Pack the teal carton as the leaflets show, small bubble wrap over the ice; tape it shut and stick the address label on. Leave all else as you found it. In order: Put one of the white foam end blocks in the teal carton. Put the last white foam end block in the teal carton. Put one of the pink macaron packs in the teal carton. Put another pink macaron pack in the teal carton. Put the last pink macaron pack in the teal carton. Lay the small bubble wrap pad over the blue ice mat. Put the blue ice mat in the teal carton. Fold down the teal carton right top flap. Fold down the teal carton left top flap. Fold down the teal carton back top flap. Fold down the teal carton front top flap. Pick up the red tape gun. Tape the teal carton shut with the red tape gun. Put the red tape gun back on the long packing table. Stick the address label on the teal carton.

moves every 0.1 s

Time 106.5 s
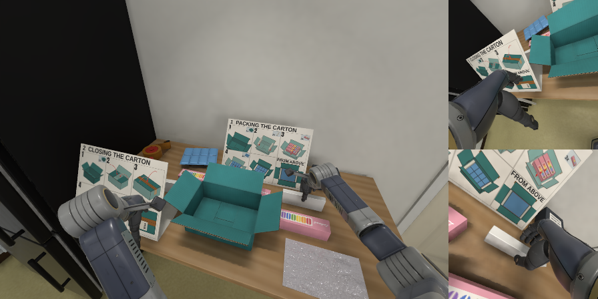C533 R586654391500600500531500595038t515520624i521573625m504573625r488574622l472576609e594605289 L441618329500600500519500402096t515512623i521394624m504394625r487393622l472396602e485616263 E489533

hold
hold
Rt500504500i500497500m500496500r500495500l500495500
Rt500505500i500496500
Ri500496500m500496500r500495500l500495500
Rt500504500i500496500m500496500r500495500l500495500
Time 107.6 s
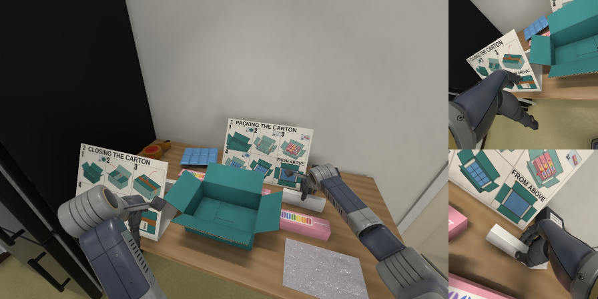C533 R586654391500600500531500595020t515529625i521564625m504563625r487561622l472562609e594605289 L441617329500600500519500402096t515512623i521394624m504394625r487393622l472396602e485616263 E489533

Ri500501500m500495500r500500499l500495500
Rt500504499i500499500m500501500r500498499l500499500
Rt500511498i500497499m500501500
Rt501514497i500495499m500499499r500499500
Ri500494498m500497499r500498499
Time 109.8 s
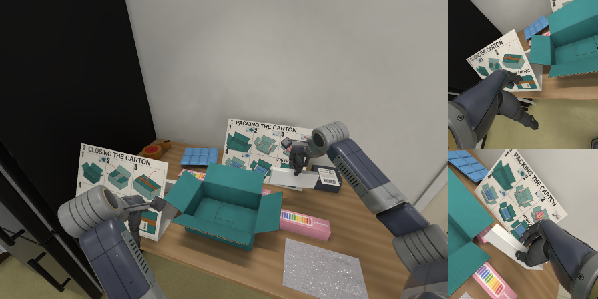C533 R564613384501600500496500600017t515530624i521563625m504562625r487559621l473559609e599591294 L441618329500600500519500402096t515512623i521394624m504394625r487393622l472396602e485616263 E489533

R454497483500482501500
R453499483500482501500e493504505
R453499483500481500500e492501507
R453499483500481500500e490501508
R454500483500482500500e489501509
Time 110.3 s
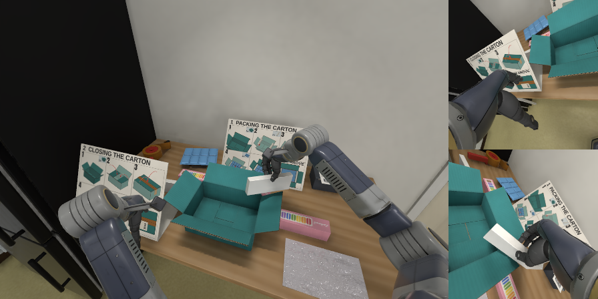C533 R539613376500600501462500593017t515530624i521563625m504562625r487559621l473559609e595593296 L441618329500600500519500402096t515512623i521394624m504394625r487393622l472396602e485616263 E489533

R454499483500482500500
R454499484500482500500
R456499484500482501500
R460499485500483501500
R470499488500487500500e490496509
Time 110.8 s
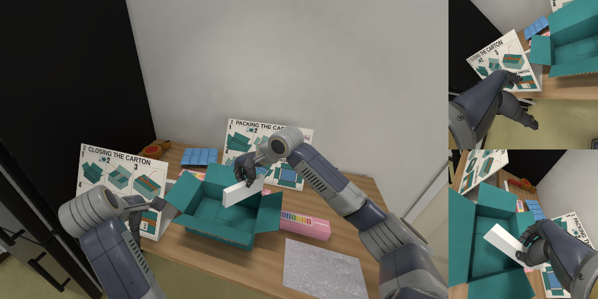C533 R518613369500600501436499577017t515530624i521563625m504562625r487559621l473559609e588594302 L442618329500600500519500402096t515512623i521394624m504394625r487393622l472396602e485616263 E489533

R480499492500492500500
R490499496500496500500t499512497i499493498r501500500
hold
hold
hold
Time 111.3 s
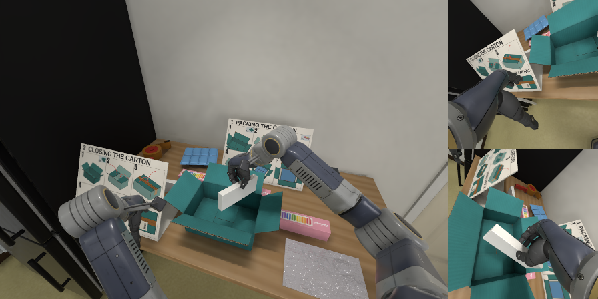C533 R513613367500600501430500572017t514530625i521563625m504563625r488559621l473559609e586593304 L442618329500600500519500402096t515512623i521394624m504394625r487393622l472396602e485616263 E489533

R499499498
R499506498501499500500t501511497m501495498r499501501
R500517498504497498500
R501527498506496497500
R502534498507496497500r500499500
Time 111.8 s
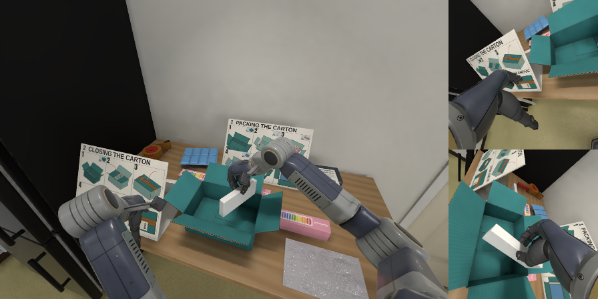C533 R513621367503600507427497569017t514530625i521563625m504563625r487560622l473559609e587597301 L442618329500600500519500402096t515512623i521394624m504394625r487393622l472396602e485616263 E489533

R502534497506495498500
R504529497503493499500
R505521497501491499500e504507492
R505516497500490500500
R505513497500489500500
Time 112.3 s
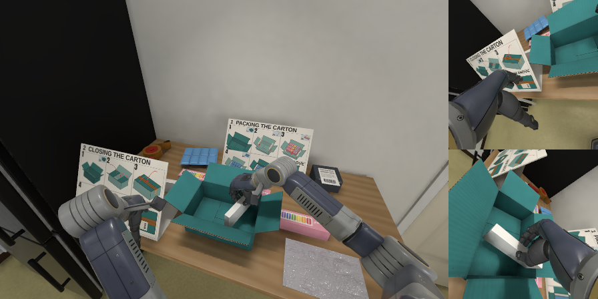C533 R516635366503599511417496556017t514530625i521563625m504562625r487559622l473559609e589604295 L442618329500600500519500402096t515512623i521394624m504394625r487393622l472396602e485616263 E489533

R505512497500489500500
R505511497500489500500
R505512497500489500500t502512497r500498500
R505512497500489500500
R505512497500489500500
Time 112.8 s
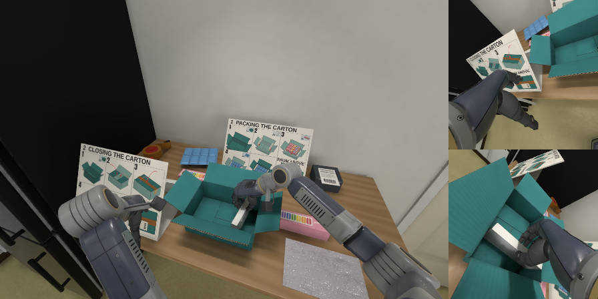C533 R519642365500599512407496538017t515530625i521563625m504562625r487558622l473559609e589607292 L442617329500600500519500402096t515512623i521394624m504394625r487393622l472396602e485616263 E489533

R505513497500490500500
R504514497500491500500
R503515498500493500500
R501515498500496500500e498501500
R500510498t500506498i500496499m500498499e499500501
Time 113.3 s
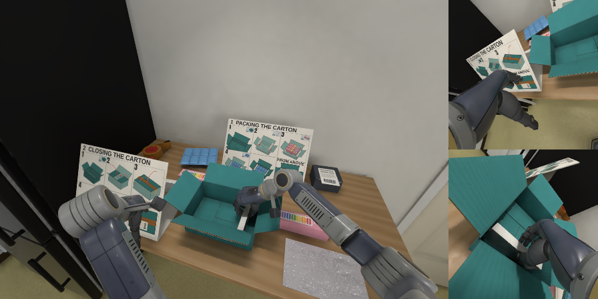C533 R520650364499599511403496525017t515530625i521563625m504562625r487558622l473559609e588609291 L442618329500600500519500402096t515512623i521394624m504394625r487393622l472396602e485616263 E489533

R500504499t499500500i500499500m500499500
Rt500499500i500502500m500502500r500502500l500502500
Rt500498500i500503500m500503500r500504500l500503500
Rt500497500i500504500m500504500r500505500l500505500
Rt500493500i500506500m500506500r500512500l500509500
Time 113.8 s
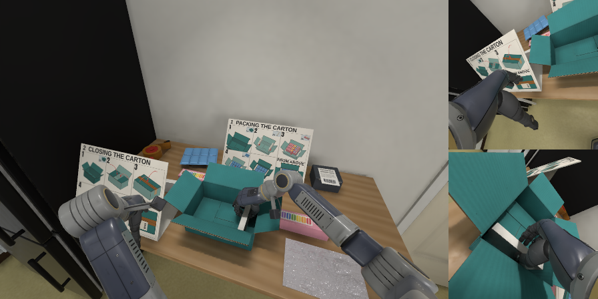C533 R520650365499599512403496526025t515527625i521567625m504566625r487562621l473563609e588609291 L442618329500600500519500402096t515512623i521394624m504394625r487393622l472396602e485616263 E489533

Rt500495500i500504500m500505500r500511500l500509500
Rr500507500l500508500
hold
Rt500501500
R498494499499500499500t500507500i500491500m500491500r500492500l500491500
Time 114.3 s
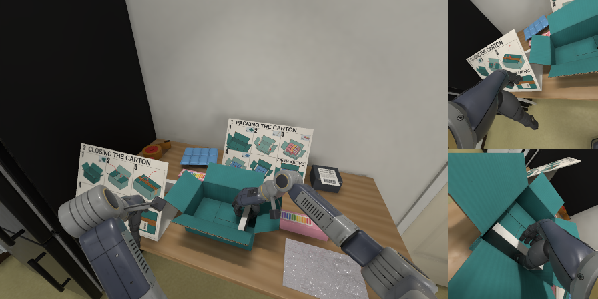C533 R520650364499599511403496526032t515523625i521570625m504570625r487571622l473572609e588609291 L442618329500600500519500402096t515512623i521394624m504394625r487393622l472396602e485616263 E489533

R497486500499501497500i500489500m500489500r500489500l500489500
R494485502498503494500t500506500i500494500m500495500r500495500l500495500
R489491503496506491500t500505500i500496500m500497500r500495500l500497500
R486496505494508488500t500505500
R486498506494508486500t500503499i500497499m500498499
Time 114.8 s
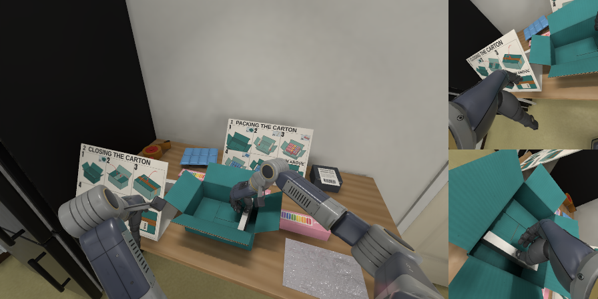C533 R516646367515599503407513534012t515533625i521559626m504560626r487560622l472562609e585602300 L442618329500600500519500402096t515512623i521394624m504394625r487393622l472396602e485616263 E489533

R486498506494508486500t500508498i500495499m500497499
R486498506494509487500t500501500i500501500m500499500
R486501506495509487500i500502500
R487506505495508487500
R491515503496505490500
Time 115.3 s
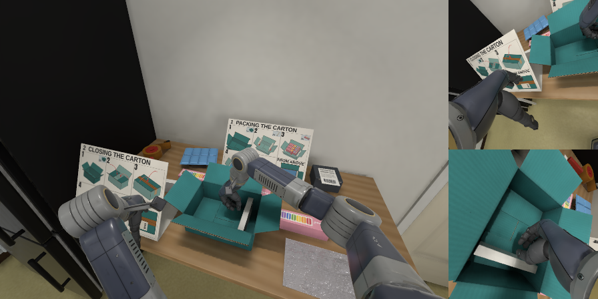C533 R511647370538592488420539545009t515535624i521559625m504559625r487559622l472562609e570592312 L442618329500600500519500402096t515512623i521394624m504394625r487393622l472396602e485616263 E489533

R496526501
R502533498500501499500e494511497
R505532497e499511495
R509524496
R513512495
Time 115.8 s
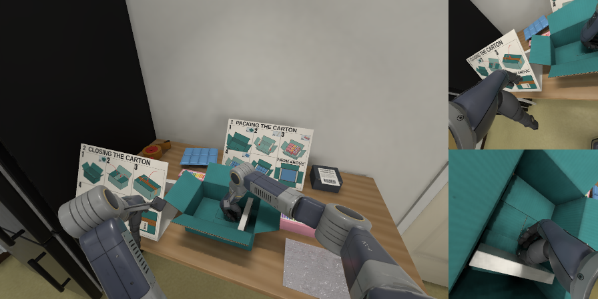C534 R512662369540591486421542545009t515535624i521559625m504559625r487559622l472562609e566596311 L442618329500600500519500402096t515512623i521394624m504394625r487393622l472396602e485616263 E489533

R515503494
R516500493
R515499493
R514499494
R511499495
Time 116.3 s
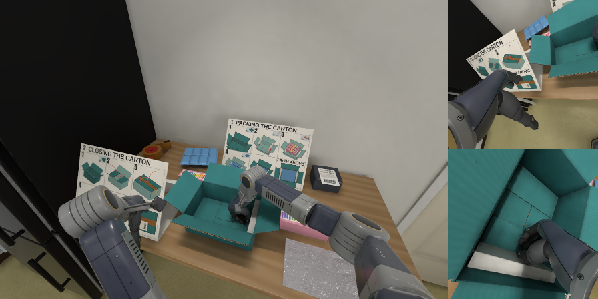C533 R521663366540591487421541546009t515535624i521559625m504559625r487559622l472562609e574599307 L442618329500600500519500402096t515512623i521394624m504394625r487393622l472396602e485616263 E489533

hold
hold
hold
R491491502
R483482504
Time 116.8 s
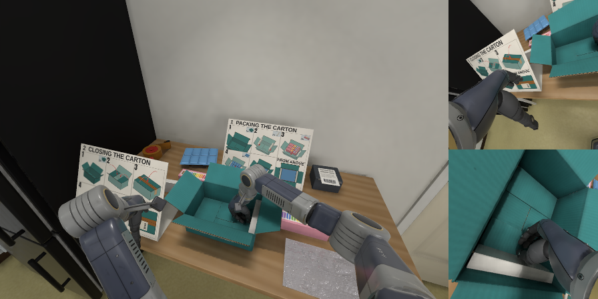C533 R521662366540591486421541545009t515535624i521559625m504559625r487559622l472562609e574599307 L442618329500600500519500402096t515512623i521394624m504394625r487393622l472396602e485616263 E489533

R483468504e489482514
R486456503e493478513
R488448503e493475513
R489448502e492475512
R489450502e491475511
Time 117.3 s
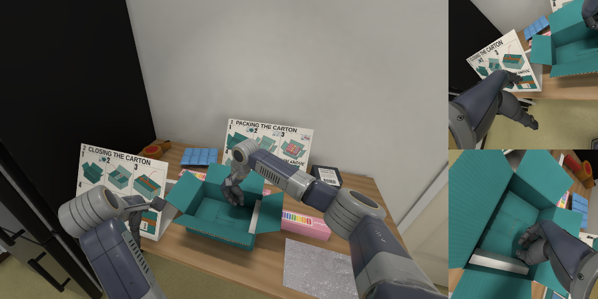C533 R513636369540591487421541546010t515535624i521559625m504559625r487559622l472562609e571587313 L442618329500600500519500402096t515512623i521394624m504394625r487393622l472396602e485616263 E489533

R490453502e490476510
R492463501e491481507
R494475500e492487505
R497488499e495492503
R500496499e498497501
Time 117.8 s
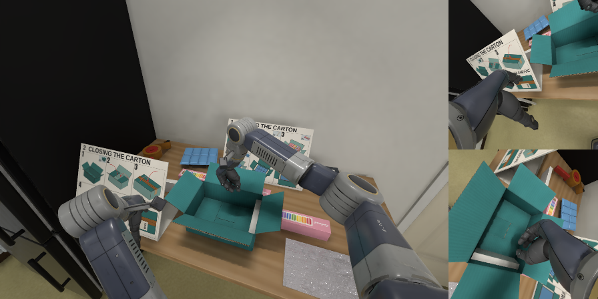C534 R510622370540591487421541546010t515535624i521559625m504559625r487559622l472562609e568578317 L442618329500600500519500402096t515512623i521394624m504394625r487393622l472396602e485616263 E489533

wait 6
R500500499
hold
hold
hold
B502500501
B509502506
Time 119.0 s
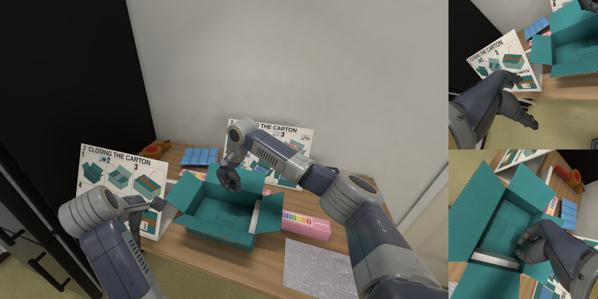C533 R510622370540591487421541545010t515535624i521559625m504559625r487559622l472562609e567578317 L442618329500600500519500402096t515512623i521394624m504394625r487393622l472396602e485616263 E489533

B518504512
B528506518
B536507523
B543509527
B547511530
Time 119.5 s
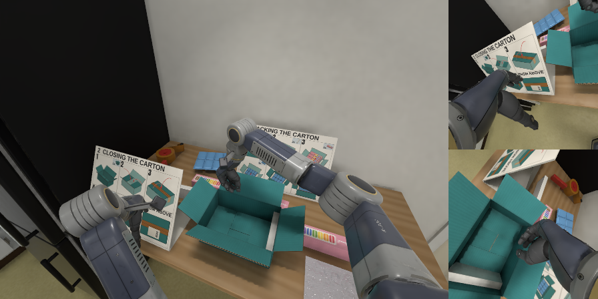C533 R510623370540591487421541545010t515535624i521559625m504559625r487559622l472562609e565578320 L441618330500600500519500402096t515512623i521394624m504394625r487393622l472396602e483616266 E489533

B550511532
R499498497 B551511533
B551511533
B548511531
B543510528
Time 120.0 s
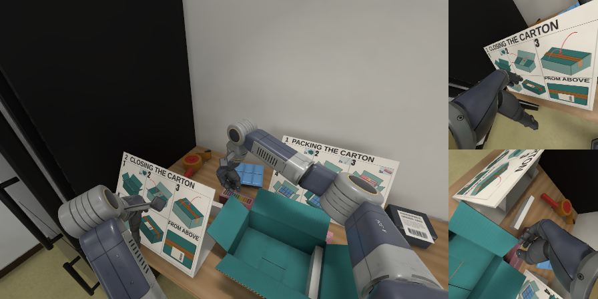C534 R510623370540591486421542545010t515535624i521559625m504559625r487559622l472562609e568578316 L442618329500600500519500402096t515512623i521394624m504394625r487393622l472396602e485616262 E489533

B537508524
B529506519
B520504514
B511502508
hold
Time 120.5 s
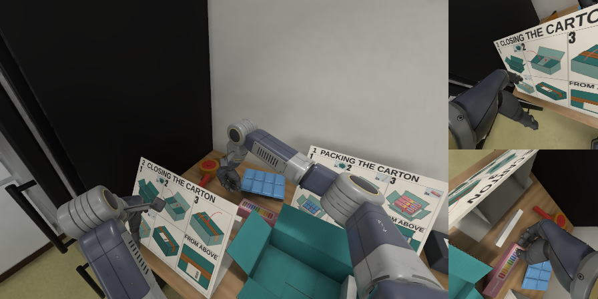C534 R510622369540591486421542545010t515535624i521559625m504559625r487559622l472562609e569578315 L442618328500600500519500402096t515512623i521394624m504394625r487393622l472396602e486616262 E489533

hold
hold
hold
hold
hold
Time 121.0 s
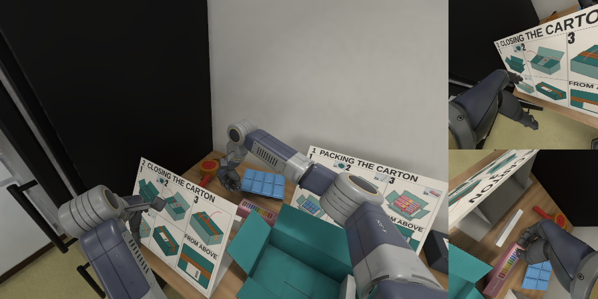C533 R510622370540591486421541545010t515535624i521559625m504559625r487559622l472562609e568578317 L442618329500600500519500402096t515512623i521394624m504394625r487393622l472396602e485616263 E489533

hold
hold
R499500499500504500500t500495500i500504500m500505500r500505500l500504500
R497502500500508500500t500487500i500512500m500513500r500510500l500510500
R495503500500512501500t500484500i500516501m500515500r500515500l500511500
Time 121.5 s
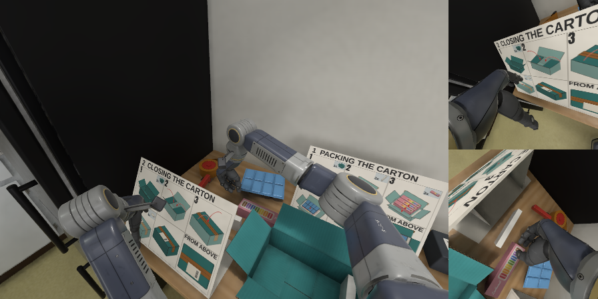C533 R510623370539591485423542549015t515532625i521562625m504562625r487562622l472565609e567579317 L442618329500600500519500402096t515512623i521394624m504394625r487393622l472396602e485616263 E489533

R495503500500515501500i500512500m500512500l500512500
R495503500500517501500r500507500
R495504500500518501500
R495504499500518501500
R495504499500518500500
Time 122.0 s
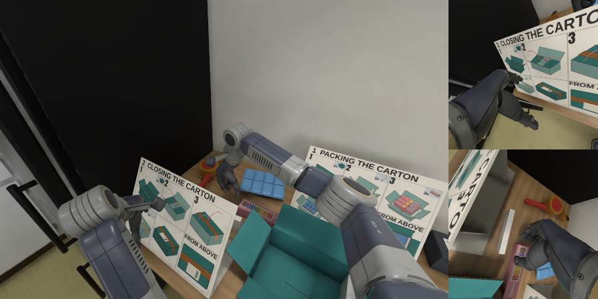C534 R507625370530591472443540571044t515518624i521576625m504576625r487576622l472578609e565580317 L442618329500600500519500402096t515512623i521394624m504394625r487393622l472396602e485616263 E489533

R495504500500517500500e495499501
R495504500500517501500e496499501
R495503500500518501500
R495504499500518501500
R495504499500517501500
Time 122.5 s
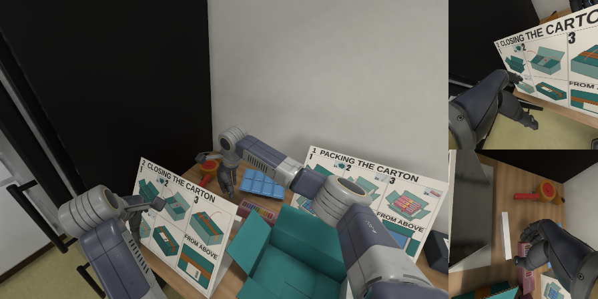C534 R504628370518591464469540586044t515518624i521576625m504576625r487576622l472578609e563581317 L442618329500600500519500402096t515512623i521394624m504394625r487393622l472396602e485616263 E489533

R495504499500517501500
R496504500500518501500
R495504499499518501500
R495504499499517501500
R495504499500517501500e494500501
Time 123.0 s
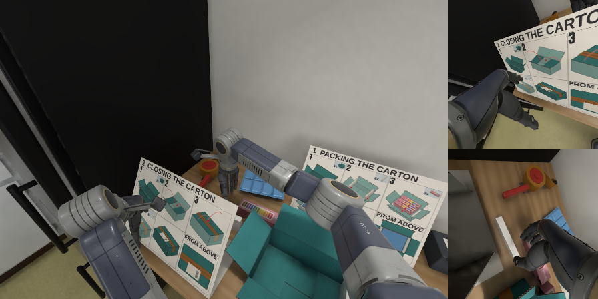C534 R501630370503591459498541591044t515518624i521576625m504576625r487576622l472578609e560583317 L442618329500600500519500402096t515512623i521394624m504394625r487393622l472396602e485616263 E489533

R496504499500517500500e494499501
R496503499500517500500e493500501
R496504499500518501500
R495504499500518501500
R495504498500516501500
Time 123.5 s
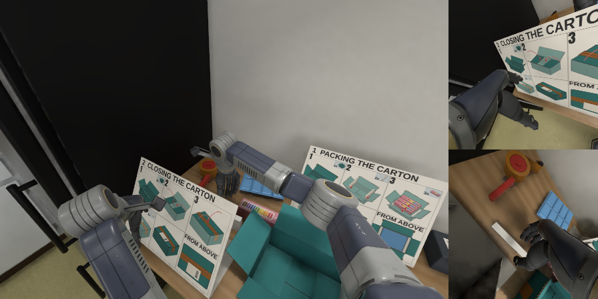C534 R498633371489591460524541588044t515518624i521576625m504576625r487576622l472578609e557584317 L442617329500600500519500402096t515512623i521394624m504394625r487393622l472396602e485616263 E489533

R496503498500515500500
R497502499500512500500
R498501499500508501500
hold
R500500498500501500500
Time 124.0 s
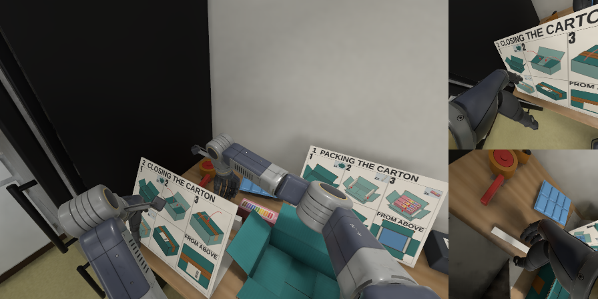C534 R496634371480591463543542580044t515518624i521576625m504576625r487576622l472578609e556585317 L442617329500600500519500402096t515512623i521394624m504394625r487393622l472396602e485616263 E489533

hold
hold
R500510500
R501521500
R501528500
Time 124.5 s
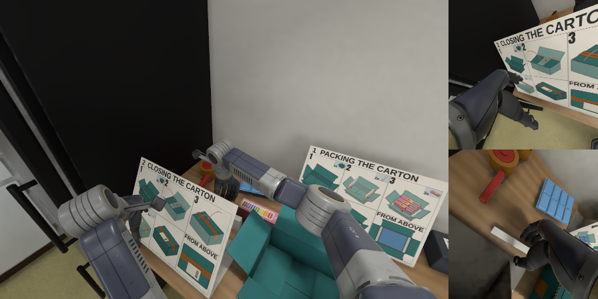C533 R496640371480591463543542580044t515518624i521576625m504576625r487576622l472578609e555587317 L442617329500600500519500402096t515512623i521394624m504394625r487393622l472396602e485616263 E489533

R501529501e496509497
R501528500e496508498
R501525499
R500520499
R500515499
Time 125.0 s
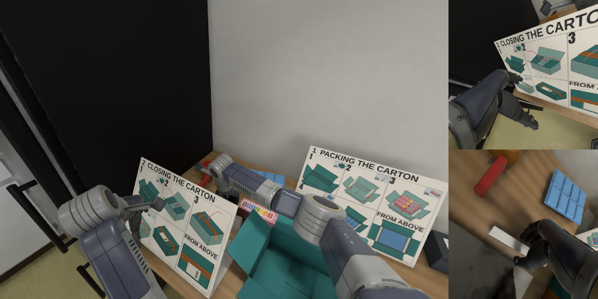C534 R497654371480591463543542580044t515518624i521576625m504576625r487576622l472578609e554592315 L442618329500600500519500402096t515512623i521394624m504394625r487393622l472396602e485616263 E489533

R500508499
hold
hold
Rt500505500i500497500m500496500r500496500l500497500
Rt500506500i500496500m500495500r500495500l500496500
Rt500506500i500496500m500495500r500495500
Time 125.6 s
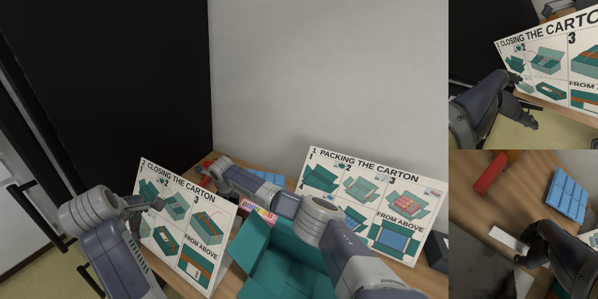C534 R497656371480591463543542580035t515522625i521573625m504572625r487572622l472575609e554593314 L442618329500600500519500402096t515512623i521394624m504394625r487393622l472396602e485616263 E489533

Rt500505500i500496500m500495500r500495500l500496500
Rt500504500i500496500m500495500r500495500l500496500
Rt500504500i500496500m500495500r500495500l500495500
Rt500504500i500496500m500495500r500495500l500495500
Rt500505500i500496500m500495500r500495500l500495500
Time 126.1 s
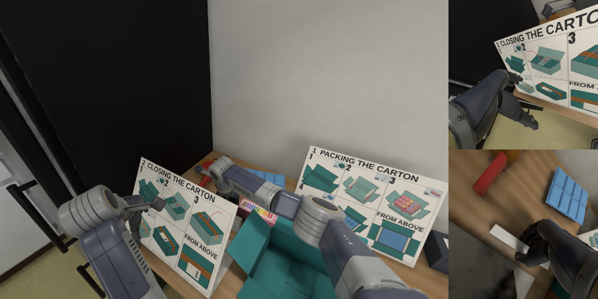C534 R497656371480591463543542580023t515528625i521567625m504565626r487564622l472568610e554593314 L442618329500600500519500402096t515512623i521394624m504394625r487393622l472396602e485616263 E489533

Rt499500500i500496501m500499500r500495500l500494500
Ri500496501r500495500l500494500
Rt500504499i500500499m500498499r500498500
Rt501511498i500499499m500497499
Rt501515496i500498498m500496499r500499499
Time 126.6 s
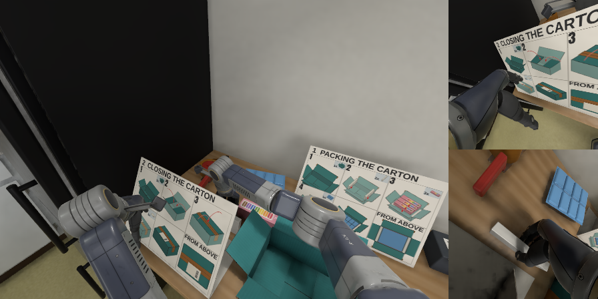C534 R497656371480591463543542580020t516530625i521566625m504564625r487561622l472562610e554593314 L442618329500600500519500402096t515512623i521394624m504394625r487393622l472396602e485616263 E489533

Ri500495499r501498499
Ri500494499m500495499r501497499
Rt500510497m500495498
Ri499493498
hold
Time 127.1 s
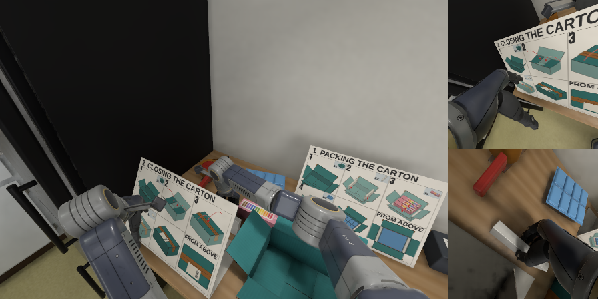C534 R497656371480591463543542580018t516531624i521565625m504563625r488561622l472562610e554593314 L442618329500600500519500402096t515512623i521394624m504394625r487393622l472396602e485616263 E489533

hold
R500490499
R500479499
R500467499
R500459498
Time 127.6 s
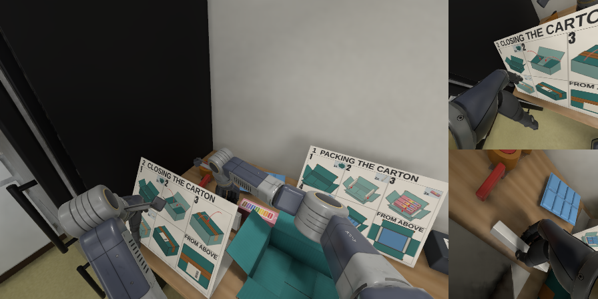C534 R497646371480591463543542580018t516531624i520565625m504563625r488560622l472562610e555591315 L442618329500600500519500402096t515512623i521394624m504394625r487393622l472396602e485616263 E489533

R500454498e501477508
R499452499
R499452499
R499453498
R499456498
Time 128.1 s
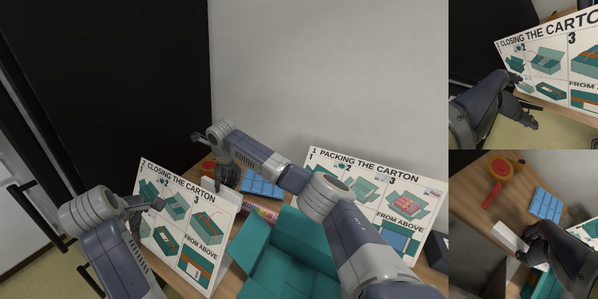C534 R497620371480591463543542580018t516531624i520565625m504563625r488560622l472562610e555579319 L442618329500600500519500402096t515512623i521394624m504394625r487393622l472396602e485616263 E489533

R500460498e496477504
R500469499
R500479499
R500490499
hold
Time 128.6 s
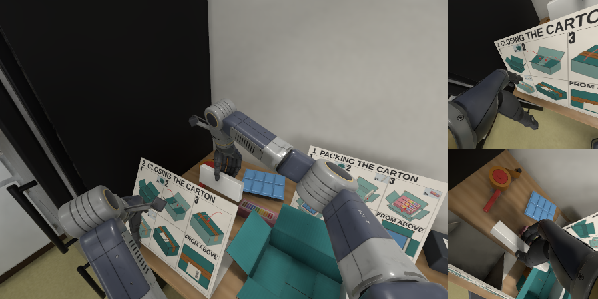C533 R497609371480591463543542580018t516531624i520565625m504563625r488560622l472562610e554571320 L442618329500600500519500402096t515512623i521394624m504394625r487393622l472396602e485616263 E489533

hold
hold
B497499500
R499499498 B490495500
Rt499510498r500498499 B480489501
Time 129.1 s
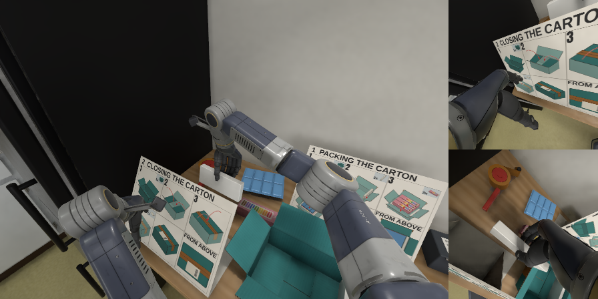C534 R497609371480591463543542580018t516531624i520565625m504563625r488560622l472562610e555571319 L442618329500600499519499402096t515512623i521394624m504394625r487393622l472396602e486616262 E489533

B469483502
B459478502
B452475501
B447472501
B444470502
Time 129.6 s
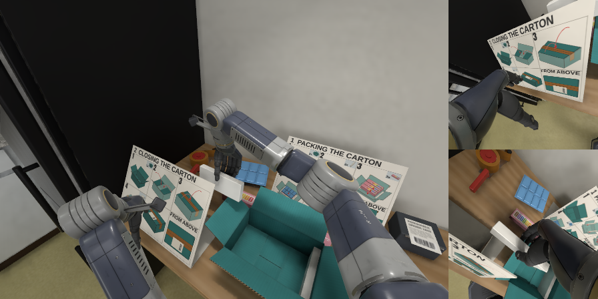C534 R497608371480591463543542580019t516530625i520565625m504563625r488560621l472562610e552571323 L442618329500600500519500402096t515512623i521394624m504394625r487393622l472396602e483616265 E489533

B444470503
Rt499511497i501495499r500499500 B445471502
B448472502
B453475502
B461479501
